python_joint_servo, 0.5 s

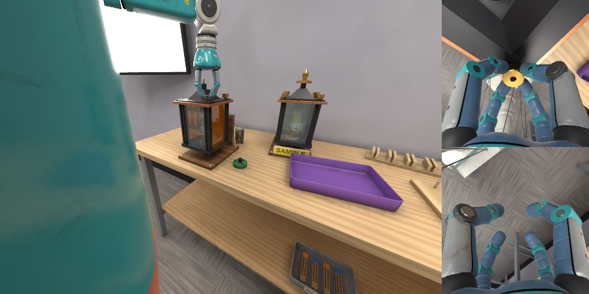R joints 80 99 -52 139 118 -94 138, 274 -329 1094, 0 -1 -100, 24 -97 1, 41, tips 0 -27 123, 27 0 123, 0 27 123, -27 0 123. L joints 64 105 -63 103 -75 86 33, 368 533 1031, -1 1 -100, 95 31 0, 19, tips 0 17 122, 20 0 123, 0 -16 124, -13 0 123. Torso joints 446. Base. Head 57 24. Camera 126 77 1073, 49 77 -41, 84 -54 0
right.servo_j([1.403, 1.725, -0.900, 2.425, 2.067, -1.645, 2.415])
right.gripper.move(0.041)
right.move_thumb(0.000, -0.027, 0.123)
right.move_index(0.027, 0.000, 0.123)
right.move_middle(0.000, 0.027, 0.123)
right.move_ring(-0.027, 0.000, 0.123)
left.servo_j([1.120, 1.834, -1.107, 1.804, -1.310, 1.498, 0.580])
left.gripper.move(0.019)
left.move_thumb(0.000, 0.017, 0.122)
left.move_index(0.020, 0.000, 0.123)
left.move_middle(0.000, -0.016, 0.124)
left.move_ring(-0.013, 0.000, 0.123)
torso.move(0.446)
base.move(0.000, 0.000, 0.000)
head.move(0.998, 0.422)

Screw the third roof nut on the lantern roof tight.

right.servo_j([1.402, 1.722, -0.901, 2.422, 2.065, -1.646, 2.415])
right.move_middle(0.000, 0.028, 0.123)
left.servo_j([1.074, 1.828, -1.055, 1.798, -1.317, 1.503, -0.507])
left.gripper.move(0.003)
left.move_thumb(0.000, -0.004, 0.109)
left.move_index(-0.012, 0.000, 0.102)
left.move_middle(0.000, 0.019, 0.098)
left.move_ring(0.018, 0.000, 0.099)
